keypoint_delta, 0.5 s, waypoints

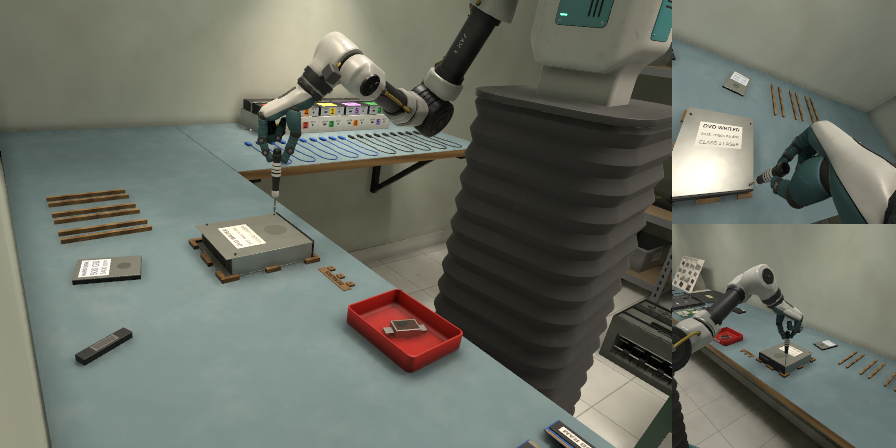R -92 262 919, 0 100 -5, -100 -1 -9, 5, tips 15 32 124, 16 60 125, 6 44 66, -10 40 59, -20 38 54. Base. Camera 1226, 4 40 92, 100 -9 0

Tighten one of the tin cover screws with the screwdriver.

R507500494480499490503499525t502511497i501490497m500500500r500500500l501500500 B500500500
